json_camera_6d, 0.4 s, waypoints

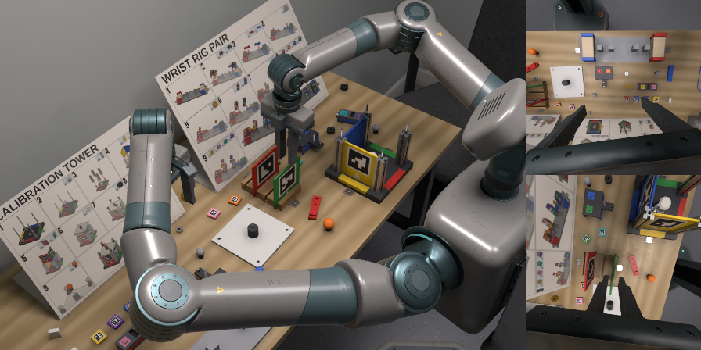R 62 -48 1603, 3 70 71, 78 43 -46, 23. L -196 94 1340, 3 70 71, -51 62 -59, 128. Base. Camera 1275, -3 -70 -71
{"right": {"position": [0.062, -0.048, 1.603], "rotation": [0.629, -0.565, 0.534, 0.777, 0.432, -0.458], "gripper": 0.023}, "left": {"position": [-0.196, 0.094, 1.340], "rotation": [0.861, 0.345, -0.373, -0.508, 0.624, -0.594], "gripper": 0.128}, "base": [0.000, 0.000, 0.000]}

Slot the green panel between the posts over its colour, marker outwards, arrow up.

{"right": {"position": [0.061, -0.011, 1.641], "rotation": [0.629, -0.570, 0.529, 0.777, 0.434, -0.456], "gripper": 0.023}, "left": {"position": [-0.196, 0.094, 1.339], "rotation": [0.861, 0.345, -0.373, -0.507, 0.625, -0.593], "gripper": 0.128}, "base": [0.000, 0.000, 0.000]}
